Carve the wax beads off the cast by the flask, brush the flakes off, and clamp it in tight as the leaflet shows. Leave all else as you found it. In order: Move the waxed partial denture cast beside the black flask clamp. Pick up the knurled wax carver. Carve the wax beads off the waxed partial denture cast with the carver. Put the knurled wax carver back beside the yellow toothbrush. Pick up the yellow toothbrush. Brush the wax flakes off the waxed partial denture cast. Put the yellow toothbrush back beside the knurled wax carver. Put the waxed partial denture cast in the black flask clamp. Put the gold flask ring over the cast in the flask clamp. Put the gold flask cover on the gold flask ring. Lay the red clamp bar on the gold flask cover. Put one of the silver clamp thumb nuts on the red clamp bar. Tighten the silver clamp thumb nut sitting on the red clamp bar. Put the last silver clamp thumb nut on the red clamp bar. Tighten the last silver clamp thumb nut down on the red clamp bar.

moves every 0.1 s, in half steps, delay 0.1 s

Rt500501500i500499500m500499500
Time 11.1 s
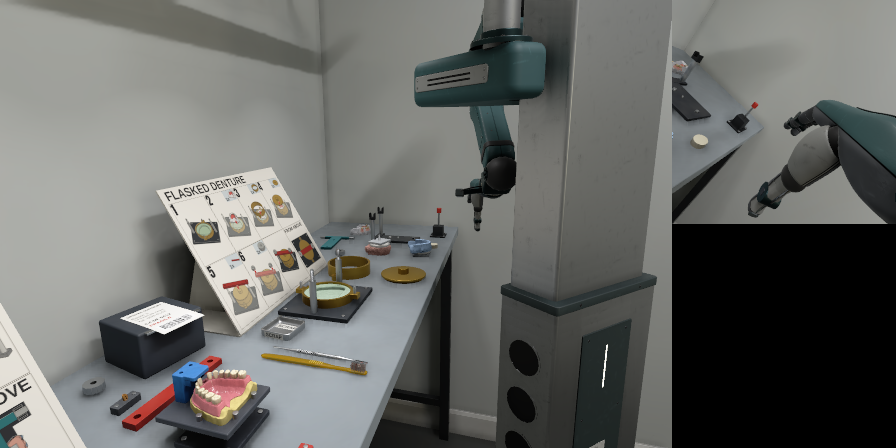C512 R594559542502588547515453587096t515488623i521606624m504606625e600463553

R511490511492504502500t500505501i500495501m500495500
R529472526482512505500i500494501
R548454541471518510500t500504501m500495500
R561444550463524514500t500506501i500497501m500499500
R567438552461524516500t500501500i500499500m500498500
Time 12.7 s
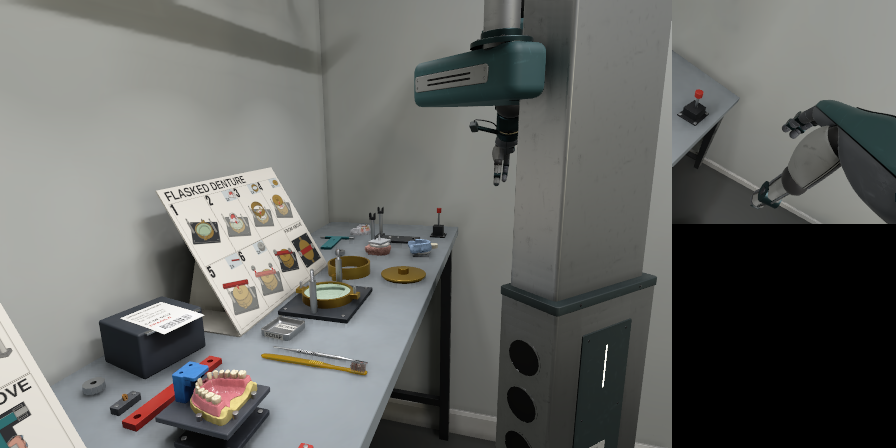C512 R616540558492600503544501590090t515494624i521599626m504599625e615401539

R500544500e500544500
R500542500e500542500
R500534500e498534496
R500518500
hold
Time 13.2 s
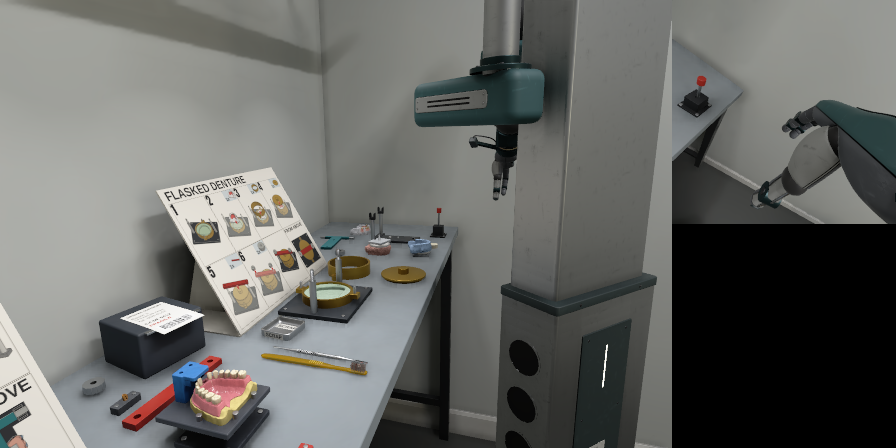C512 R616550558492600503544501590090t515494624i521599626m504599625e615410539

hold
hold
hold
R481502521500492500500
R457504546500482500500
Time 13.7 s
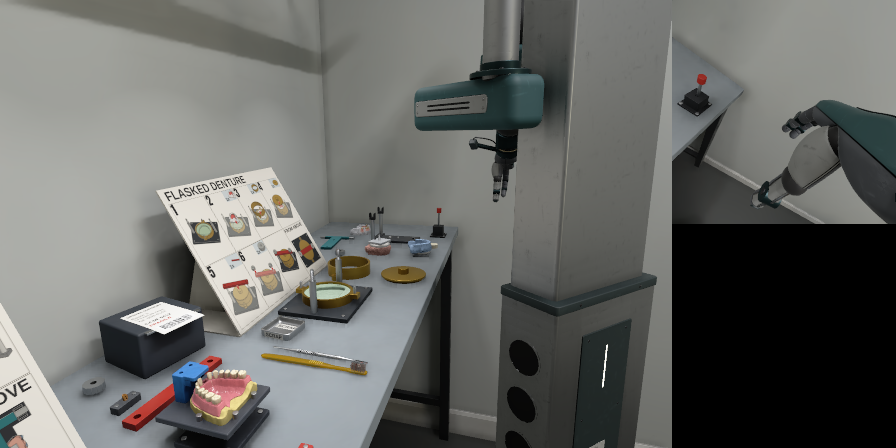C512 R616550559492600503544501590090t515494624i521599626m504599625e613410540

R436508568498476500500
R423508582498472500500
R415508587498472500500
R411506587500472500500
R407506583500474500500
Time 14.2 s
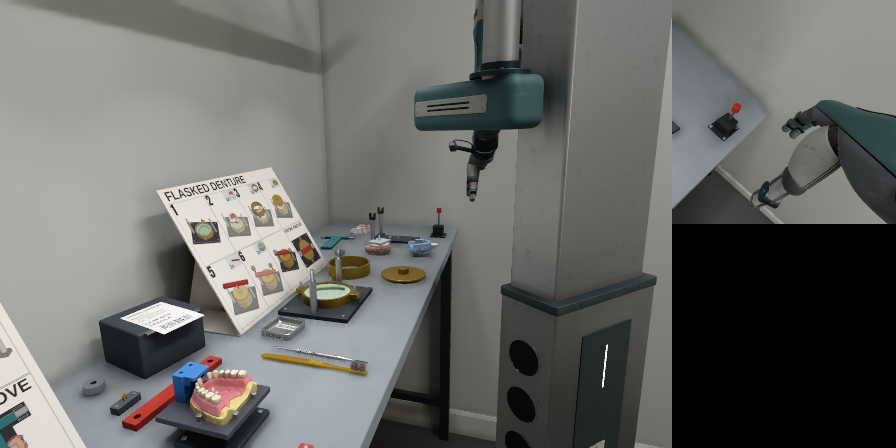C512 R598552578492600500521502598090t515494624i521599626m504599625e597412544

R401508578500474500500
R398508572500476500500
R394506568500476500500
R390506560500476500500
R387508554500476500500
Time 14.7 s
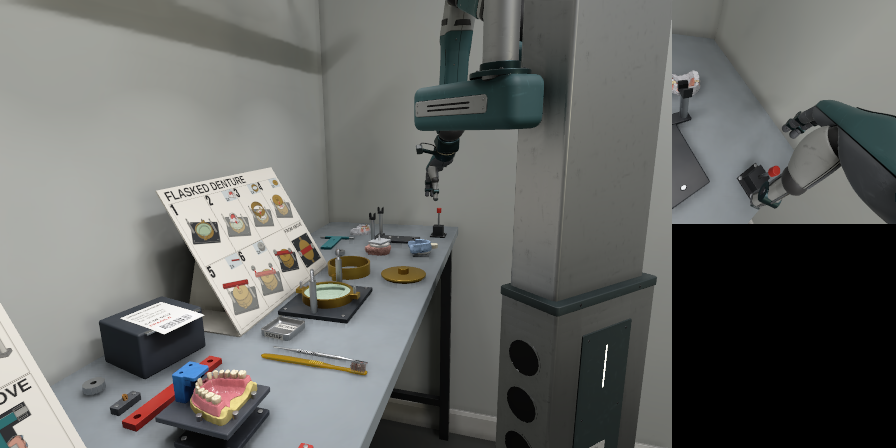C512 R572554598494600497498503600090t515494624i521599626m504599625e580417547

R383508547500478500500
R381506543500478500500
R381506541500478500500
R382506539500480500500
R382510537500482500500
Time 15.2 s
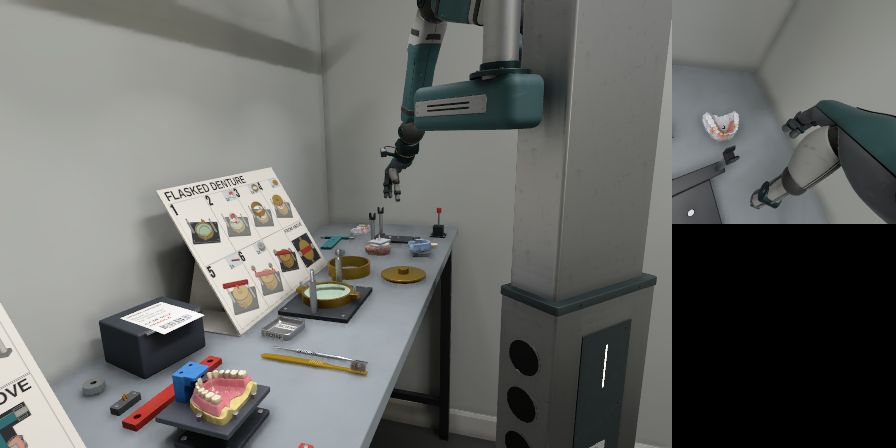C512 R541556610496600495477504597090t515494624i521599626m504599625e565426547

R390518534500482500500
R425548524500488500500
R463576510
R490576501
R498556500
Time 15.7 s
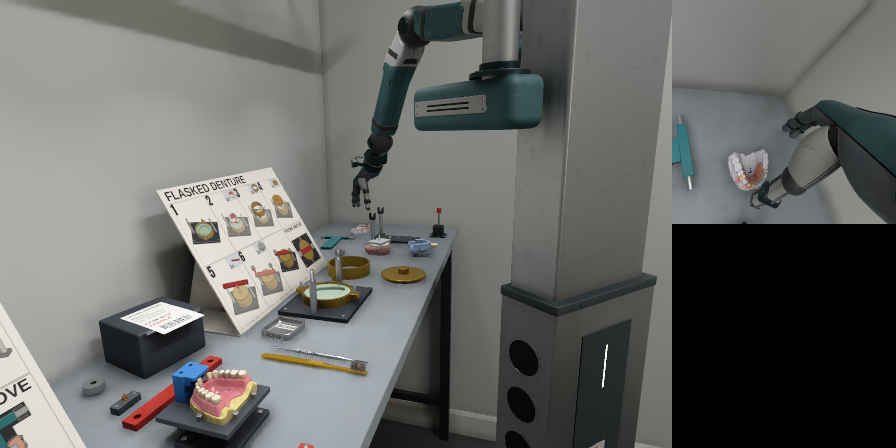C512 R521568617497600493467505594090t515494624i521599626m504599625e556443548

R500530498
hold
hold
R502500500
hold
hold
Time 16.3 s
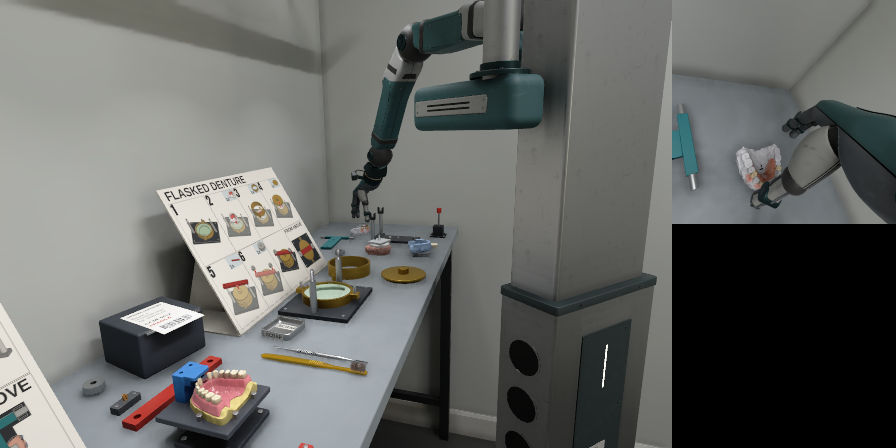C512 R521573617496600494467504594090t515494624i521599626m504599625e556447549

R500518500
R502534500
R500538500
R500532500
R500528500
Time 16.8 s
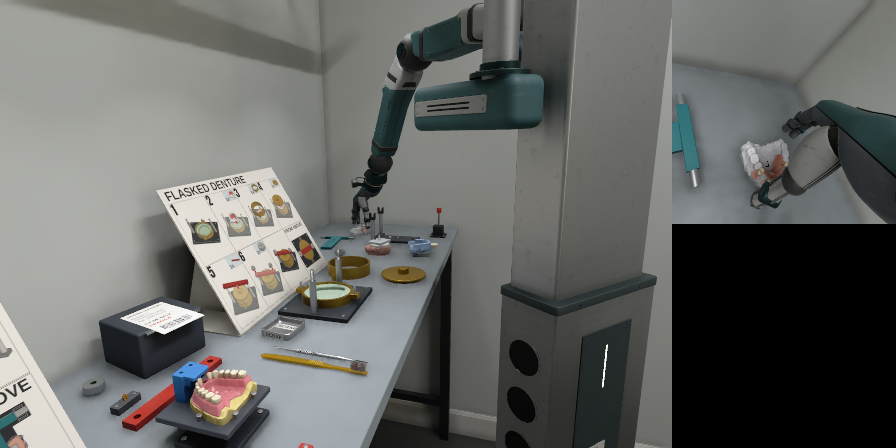C512 R521581617496600494467505594090t515494624i521599626m504599625e556454549

R502524500
hold
R500504500
hold
hold
Rt500506500i500496499m500495500
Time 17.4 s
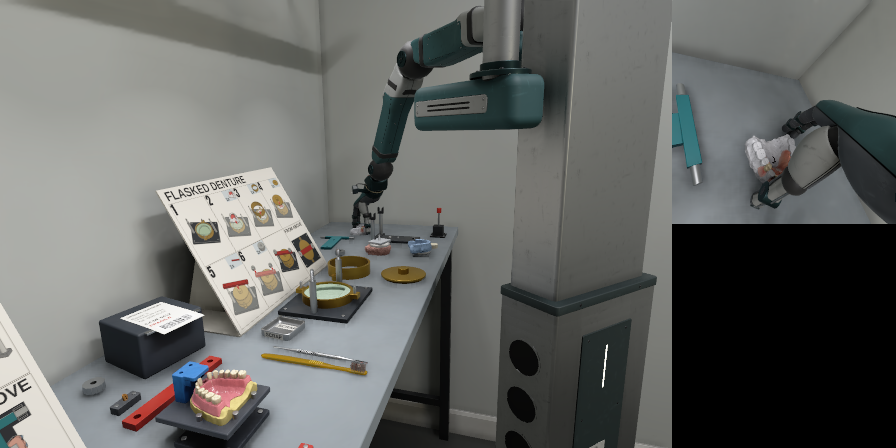C512 R522584617496600494467504594090t515494624i521599626m504599625e556457549

hold
Rt500505500i500497499m500495500
Rt500505500i500495500m500495500
Rt500506500i500493500m500495500
Ri500493500m500495500
Rt500505500i500494500m500495500
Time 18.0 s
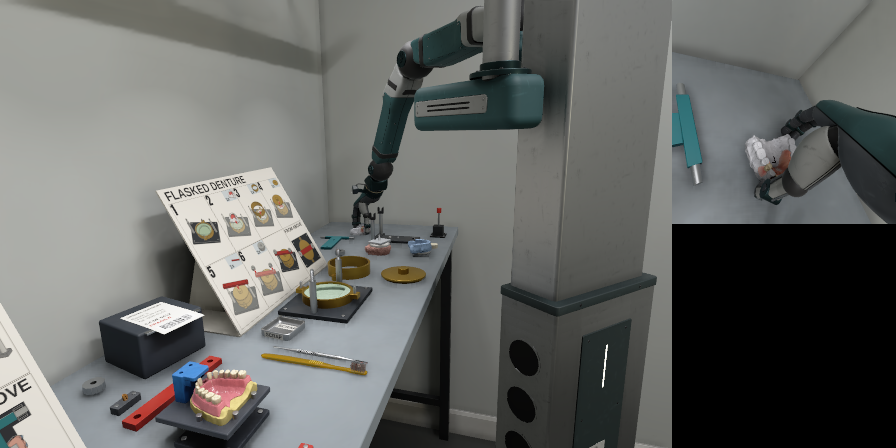C512 R521584617496600494467504594072t515504624i521590625m504592625e556457549

Rt499500500i500499500m500495500
Rt500503500i500497500m500499500
Rt500510500i500493500m500498500
Rt501517500i500490500m500497500
Rt501518499i499490500m500495500
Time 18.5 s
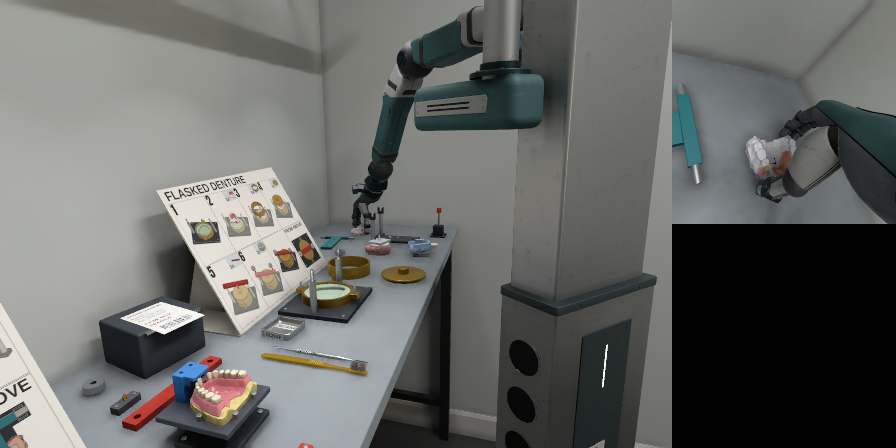C512 R521584616496600494467504594066t515506624i522585625m504590625e556457549

Rt501518499i499490500m501492500
hold
hold
R500492500
R500484500
R498480502
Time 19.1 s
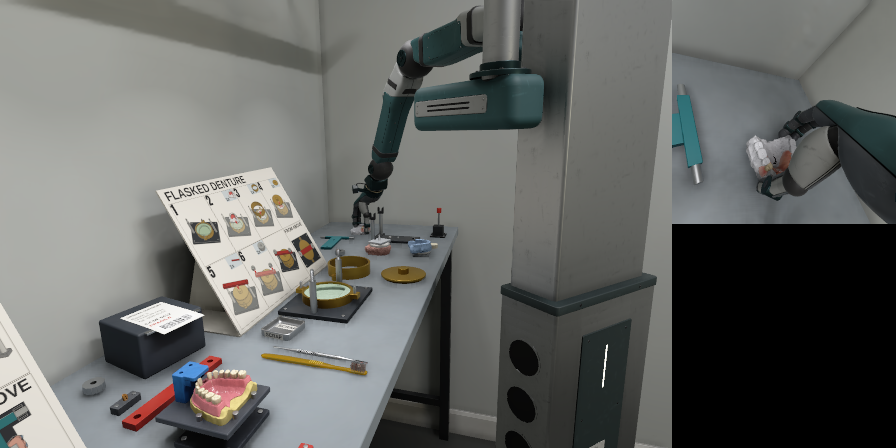C512 R521582617496600494467504594065t516507624i522584625m503590625e556455549

R500482500
R500488500
hold
hold
hold
R500472500
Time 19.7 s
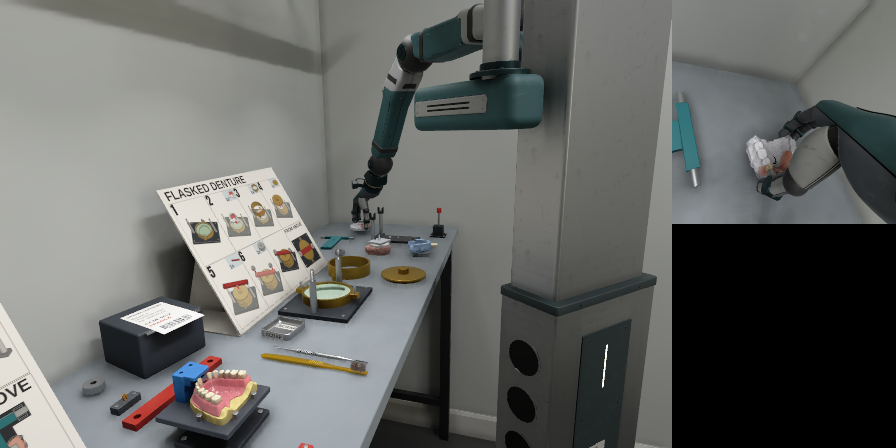C512 R521580617496600494467504594065t516507624i522584625m503590625e556453549

R500444500502500500500
R500424498504500502500
R502418498504500502500
R504414496504500502500
R511418491504500502500
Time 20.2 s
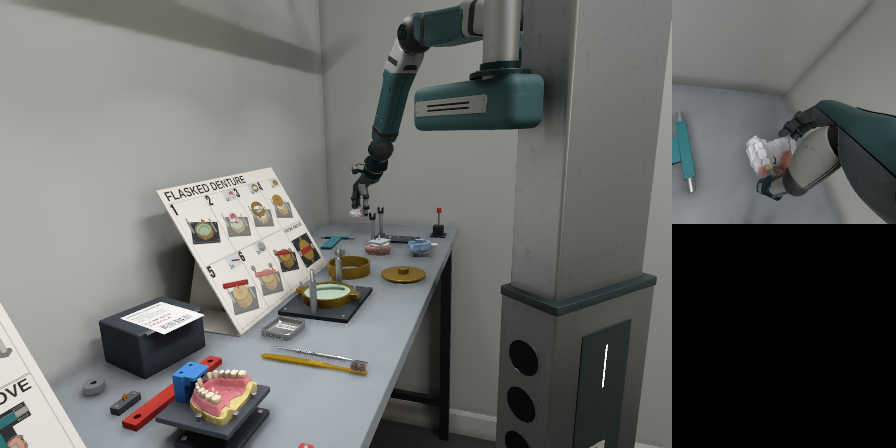C512 R522563617495600497467501595065t516507624i522584625m503590625e557435547

R534438472506504502500
R557462451508506502500
R574482438508508502500
R580494437508510502500
R580500435508510502500
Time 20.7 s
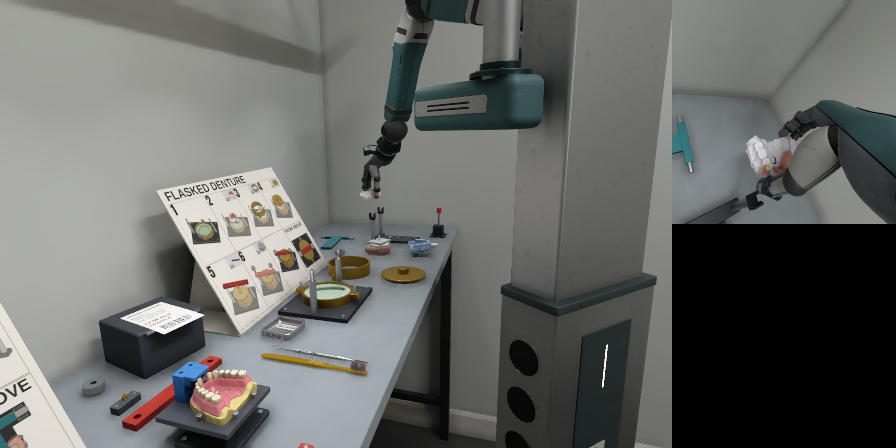C512 R534551606492600504472494596065t516507624i522584625m503590625e563420544

R580500435508510502500
R580500433508512502500
R582500433508514502500
R582502435508514500500
R580502435508514500500
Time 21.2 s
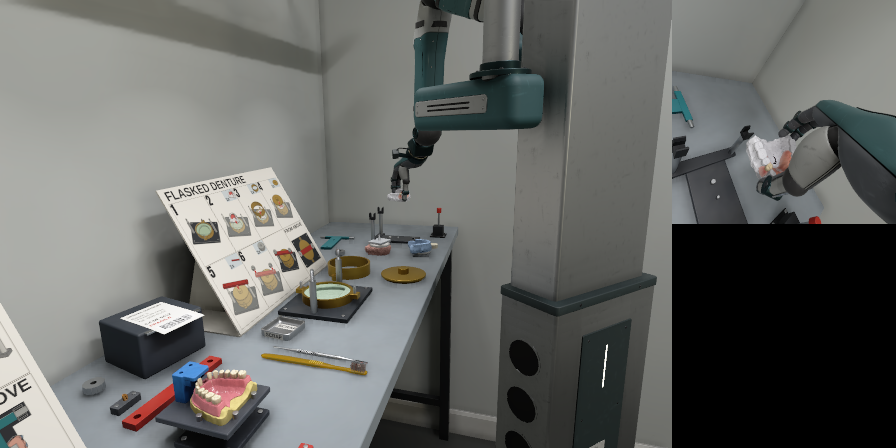C512 R556551588490599514483485597065t516507624i522584625m503590625e572416545

R580500435508516500500i498490499m502492499
R582500435508518500500
R582500435508518500500
R580500435508520500500
R580500435508522500500
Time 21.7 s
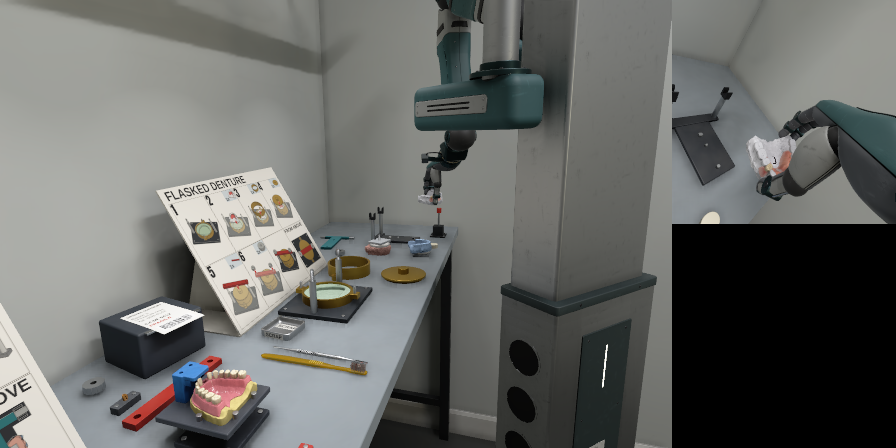C512 R577551571492597523499477597065t516507624i522584625m504589625e585421549

R576502438508522498500
R561502451506518498500
R542500466504514498500
R521500483
R506500494
